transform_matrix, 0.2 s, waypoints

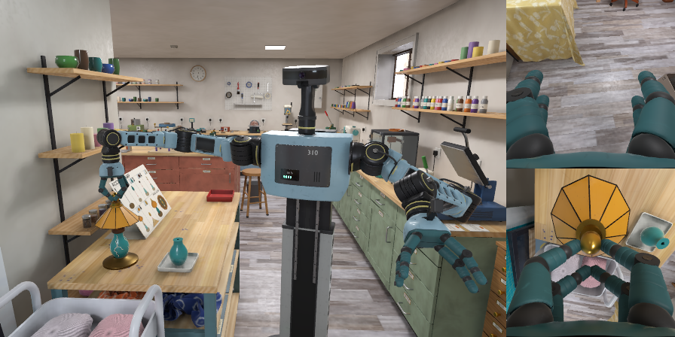R 288 -668 1073, 0 0 -100, -55 84 0, 19, tips 18 -17 130, 19 18 130, -19 6 127, -19 -6 127. L 599 346 1109, 81 14 -57, 17 -98 0, 112, tips 19 66 131, 19 -66 131, -19 -66 131, -19 66 131. Base. Camera 1242 193 1441, -93 -31 -21, -32 95 1
right matrix: -0.835 -0.550 -0.003 0.288 -0.550 0.835 0.002 -0.668 0.002 0.004 -1.000 1.073; gripper: 0.019; thumb: 0.018 -0.017 0.130; index: 0.019 0.018 0.130; middle: -0.019 0.006 0.127; ring: -0.019 -0.006 0.127
left matrix: 0.565 0.173 0.807 0.599 0.098 -0.985 0.143 0.346 0.819 -0.002 -0.573 1.109; gripper: 0.112; thumb: 0.019 0.066 0.131; index: 0.019 -0.066 0.131; middle: -0.019 -0.066 0.131; ring: -0.019 0.066 0.131
base: 0.000 0.000 0.000

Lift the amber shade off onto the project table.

right matrix: -0.835 -0.550 -0.003 0.289 -0.550 0.835 0.001 -0.668 0.002 0.003 -1.000 1.079; gripper: 0.004; thumb: 0.018 -0.002 0.124; index: 0.019 -0.005 0.120; middle: -0.019 -0.004 0.121; ring: -0.019 0.005 0.122
